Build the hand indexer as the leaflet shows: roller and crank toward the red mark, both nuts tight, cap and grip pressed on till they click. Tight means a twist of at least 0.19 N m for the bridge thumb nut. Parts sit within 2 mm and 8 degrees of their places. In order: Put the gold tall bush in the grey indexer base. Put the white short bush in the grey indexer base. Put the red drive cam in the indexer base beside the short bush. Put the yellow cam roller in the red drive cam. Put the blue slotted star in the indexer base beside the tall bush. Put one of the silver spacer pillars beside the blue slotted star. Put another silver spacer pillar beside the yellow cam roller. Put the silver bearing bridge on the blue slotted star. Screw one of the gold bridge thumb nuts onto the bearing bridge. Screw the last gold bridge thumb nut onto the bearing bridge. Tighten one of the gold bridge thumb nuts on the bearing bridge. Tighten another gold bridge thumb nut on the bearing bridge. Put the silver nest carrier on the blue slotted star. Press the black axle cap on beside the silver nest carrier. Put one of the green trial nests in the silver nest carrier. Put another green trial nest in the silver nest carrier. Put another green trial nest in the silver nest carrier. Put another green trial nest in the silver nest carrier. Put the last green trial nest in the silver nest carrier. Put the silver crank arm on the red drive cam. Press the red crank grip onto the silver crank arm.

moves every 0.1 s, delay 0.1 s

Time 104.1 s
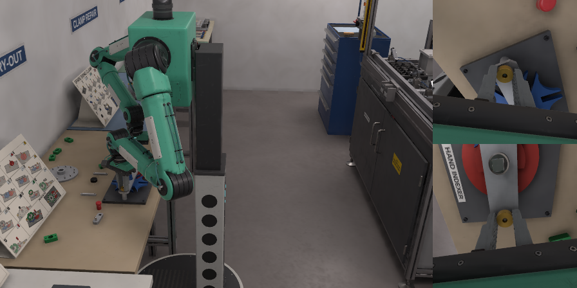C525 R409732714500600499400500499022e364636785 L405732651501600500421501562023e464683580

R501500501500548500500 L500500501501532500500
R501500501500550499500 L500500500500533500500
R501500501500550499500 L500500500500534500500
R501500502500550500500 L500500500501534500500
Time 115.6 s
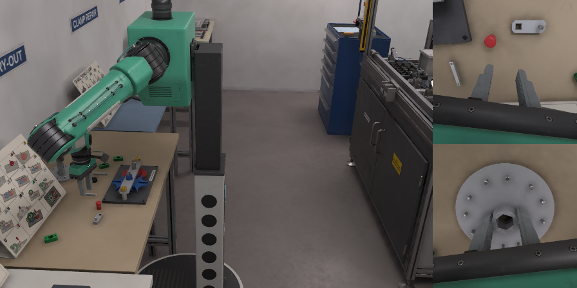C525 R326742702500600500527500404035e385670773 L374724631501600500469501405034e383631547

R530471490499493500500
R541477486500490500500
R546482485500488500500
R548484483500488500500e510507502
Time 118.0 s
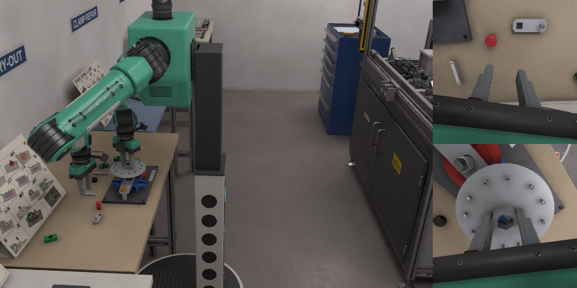C525 R407720673500600500584500445035e382670763 L371725635501600500469501405038e378633552

R500509502 L482506545
R502509501 L488506549500500500500
R502509501 L494506550
R502508500 L498505550e478515546
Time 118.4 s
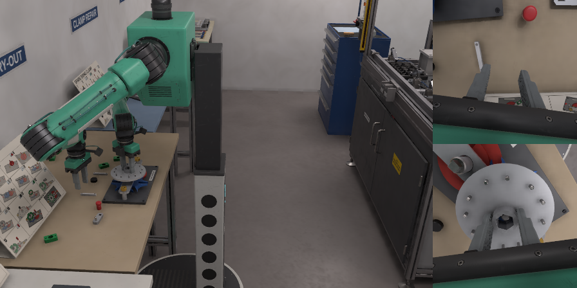C525 R407725673500600500584500445035e383671763 L364728654502600499470500405042e367641570

R502507500 L501505551
R501507501 L502507552500500501500
R500506501 L502508550500501502500
R501503501 L502511546
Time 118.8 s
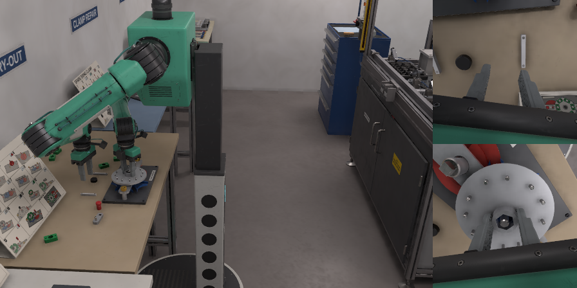C525 R407729673500600500584500445035e384672763 L364731676502600499470500405042e361648591

L503514538501500501500
R501500500500500500500 L503517525
L501518513
L501511504
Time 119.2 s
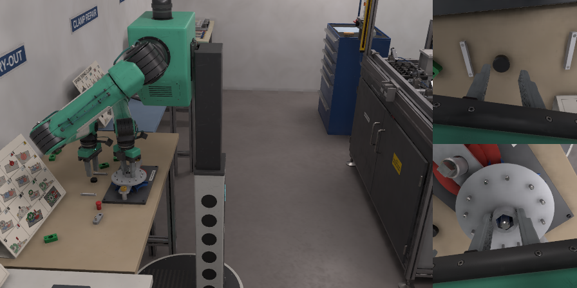C525 R407729673500600499584500445035e384672763 L364738691500600500469500405042e361654603

hold
hold
hold
hold
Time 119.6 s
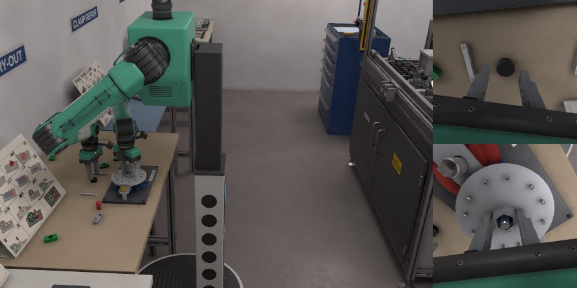C525 R407729673500600500584500445035e384672763 L364740691500600500469500405042e361654603

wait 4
L500507499
L500513499
L501513500
L501509500
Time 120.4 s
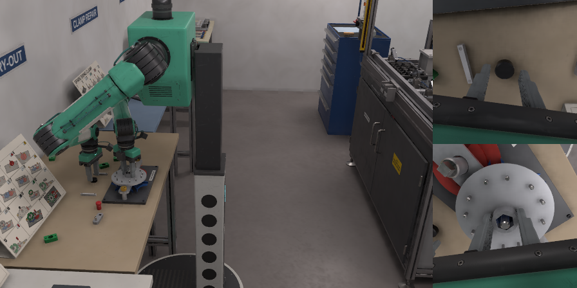C525 R407729673500600500584500445035e384672763 L364743691500600500469500405042e362656604

L501504500
hold
hold
L501499500500500500460
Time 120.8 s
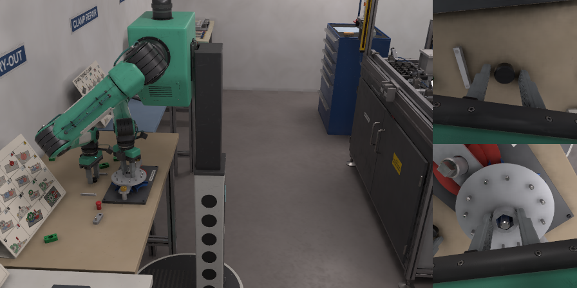C525 R407729673500600500584500445035e384672763 L364745691500600500469500405042e363657604

L501499500500500500460
L501499500500500500464
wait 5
R501501500500500500510
hold
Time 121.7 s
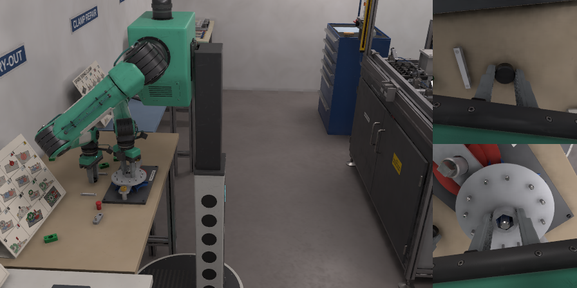C525 R407729673500600500584500445035e384672763 L364745691500600500469500405028e363657604

hold
hold
R501494500
R501482501
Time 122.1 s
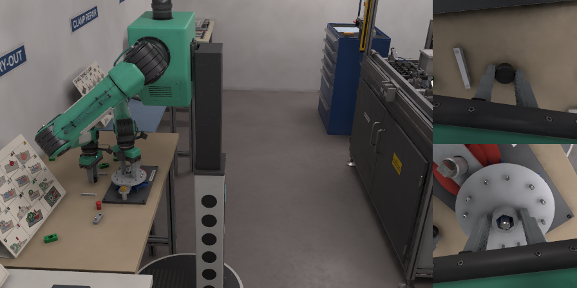C525 R407729673500600500584500445045e384672763 L364745691500600500469500405028e363657604

R500473505500498500500
R498471511500495500500
R496475523499491501500
R492480537498487501500
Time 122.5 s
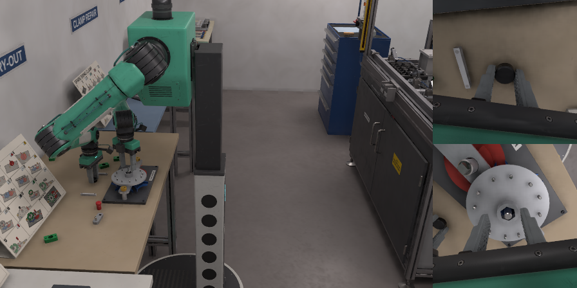C525 R407720676500600499586499448045e381669765 L364745691500600500469500405028e363657604

R489484545498484501500
R488487547498482501500
R487490545498481500511
R484492543499481500500
